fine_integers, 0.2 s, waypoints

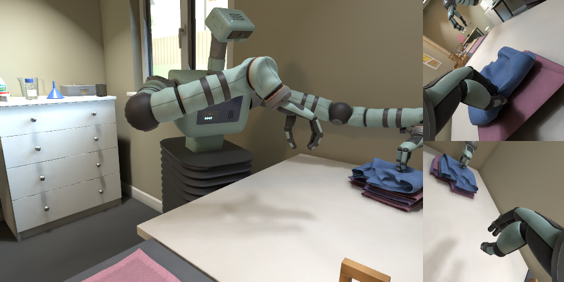R 577 -14 202, 6 7 -100, 64 76 9, 24, tips 13 21 104, 18 58 105, 3 58 105. L 578 440 70, 1 -13 -99, -8 99 -13, 2, tips 19 -27 105, 18 -43 106, 3 -40 105. Base. Camera 1054 -507 366, -87 44 -23, 45 89 1
57655,-1444,20192,10593,29219,1306,2441,1278,2093,10427,1771,5791,10521,331,5798,10508,57838,43951,7001,-1338,31275,-2044,198,1894,-2678,10543,1803,-4321,10584,345,-3952,10484,0,0,0

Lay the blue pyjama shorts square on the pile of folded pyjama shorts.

57685,-1389,20193,10597,29229,1308,2449,1272,2052,10423,1774,5784,10523,311,5835,10540,57799,44067,6801,-1345,31327,-1895,0,1695,-6078,8906,1486,-2045,9391,434,-3085,9969,1,2,3
